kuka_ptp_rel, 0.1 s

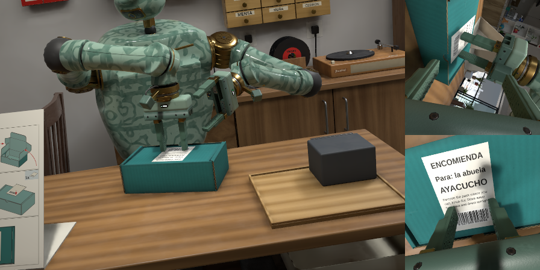R joints 125 16 -112 73 -96 98 54, 604 -90 927, -1 0 -100, -53 -85 0, 44. L joints 72 43 -58 125 -139 44 105, 541 15 981, 50 -82 -28, 22 -19 96, 90. Torso joints 195. Base. Camera 1817 -371 1300, -92 27 -28, 32 94 -13

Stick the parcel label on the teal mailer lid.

R: PTP_REL {A1 -0.02, A2 -0.06, A3 0.04, A4 0.21, A5 -0.03, A6 -0.08, A7 0.30}
L: PTP_REL {A1 -0.01, A2 0.04, A3 0.02, A4 0.00, A5 0.06, A6 -0.05, A7 -0.02}
